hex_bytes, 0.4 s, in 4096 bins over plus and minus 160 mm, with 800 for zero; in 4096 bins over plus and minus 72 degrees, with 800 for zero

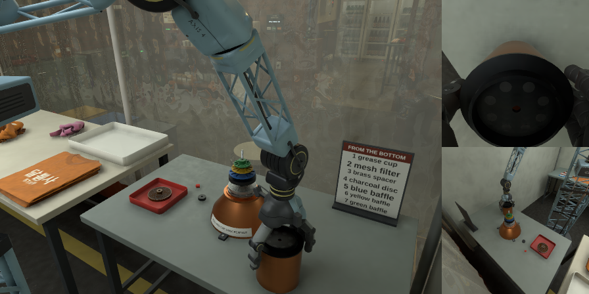R 134 600 635, 0 100 0, 86 0 51, 131, tips 0 -78 176, 30 77 178, 0 77 178, -30 77 178. Camera 693, -1 42 91, 100 3 0

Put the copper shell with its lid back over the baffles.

7FF8008008008008004DF80089A80180075B80A8007537FF800753807
